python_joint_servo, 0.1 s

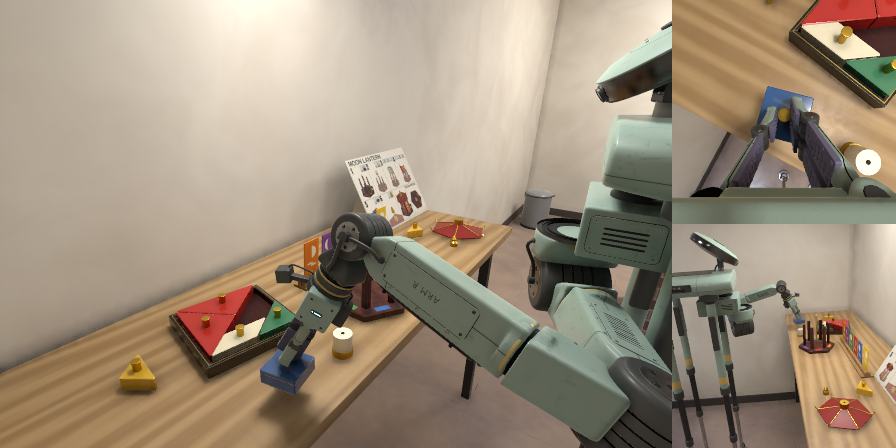R joints -109 93 70 119 93 82 -34, 590 358 99, 43 19 -88, 40 -92 0, 16. Torso joints 618. Base. Camera 230 751 517, 53 -78 -34, -83 -56 0
arm.servo_j([-1.906, 1.631, 1.221, 2.076, 1.629, 1.439, -0.600])
arm.gripper.move(0.016)
torso.move(0.618)
base.move(0.000, 0.000, 0.000)

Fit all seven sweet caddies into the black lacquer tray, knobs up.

arm.servo_j([-1.804, 1.705, 1.201, 2.031, 1.617, 1.472, -0.732])
arm.gripper.move(0.009)
